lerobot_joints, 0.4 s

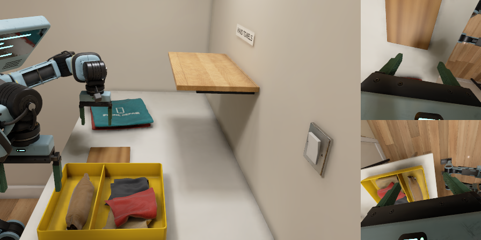R joints 147 68 -79 113 112 -114 -39, 419 -354 203, 0 1 -100, -100 0 0, 110. L joints 141 41 -89 106 105 -98 -25, 496 187 124, -1 1 -100, -100 0 1, 91. Torso joints 277. Base. Camera 669 -1016 661, 12 91 -40, 99 -11 5
{"right_j1.pos": 146.8, "right_j2.pos": 68.3, "right_j3.pos": -79.1, "right_j4.pos": 113.3, "right_j5.pos": 111.7, "right_j6.pos": -114.5, "right_j7.pos": -39.2, "right_grip.pos": 100, "left_j1.pos": 140.7, "left_j2.pos": 41.2, "left_j3.pos": -89.2, "left_j4.pos": 105.6, "left_j5.pos": 104.6, "left_j6.pos": -98.2, "left_j7.pos": -24.7, "left_grip.pos": 83, "t1.pos": 276.6, "forward.pos": 0.0, "left.pos": 0.0, "turn_left.pos": 0.0}

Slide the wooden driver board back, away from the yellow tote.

{"right_j1.pos": 146.9, "right_j2.pos": 68.2, "right_j3.pos": -79.1, "right_j4.pos": 113.2, "right_j5.pos": 111.7, "right_j6.pos": -114.5, "right_j7.pos": -39.1, "right_grip.pos": 100, "left_j1.pos": 145.7, "left_j2.pos": 51.5, "left_j3.pos": -87.3, "left_j4.pos": 110.8, "left_j5.pos": 109.5, "left_j6.pos": -103.7, "left_j7.pos": -28.2, "left_grip.pos": 92, "t1.pos": 276.3, "forward.pos": 0.0, "left.pos": 0.0, "turn_left.pos": 0.0}
